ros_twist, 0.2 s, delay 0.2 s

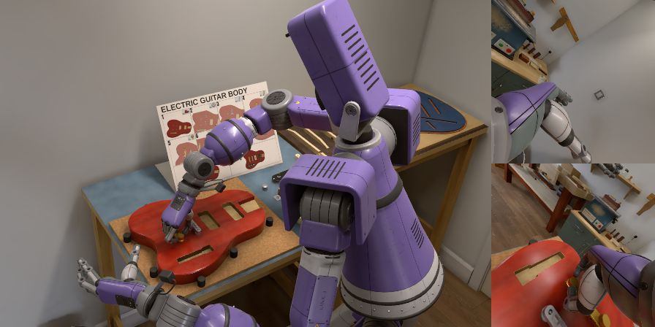R 478 94 66, 1 -1 -100, 14 99 -1, 11, tips 18 28 106, 18 66 107, 6 44 74, -10 40 66. L 431 432 309, 72 -70 0, -69 -71 12, 96, tips 15 12 123, 21 -106 124, 4 -106 125, -13 -107 122. Base. Camera -185 1080 1181, 35 -74 -58, -89 -46 5

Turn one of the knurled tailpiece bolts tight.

right_twist: {linear: {x: -0.002, y: 0.002, z: 0.002}, angular: {x: 0.02, y: 0.00, z: 1.72}}
right_gripper: {position: 0.011}
right_thumb: {thumb_x: 0.000, thumb_y: 0.000, thumb_z: 0.000}
right_index: {index_x: 0.000, index_y: 0.000, index_z: 0.000}
right_middle: {middle_x: 0.000, middle_y: 0.000, middle_z: 0.000}
right_ring: {ring_x: 0.000, ring_y: 0.000, ring_z: 0.000}
left_twist: {linear: {x: 0.000, y: 0.000, z: 0.000}, angular: {x: 0.00, y: 0.00, z: 0.00}}
left_gripper: {position: 0.096}
left_thumb: {thumb_x: 0.000, thumb_y: 0.000, thumb_z: 0.000}
left_index: {index_x: 0.000, index_y: 0.000, index_z: 0.000}
left_middle: {middle_x: 0.000, middle_y: 0.000, middle_z: 0.000}
left_ring: {ring_x: 0.000, ring_y: 0.000, ring_z: 0.000}
cmd_vel: {linear: {x: 0.000, y: 0.000}, angular: {z: 0.00}}
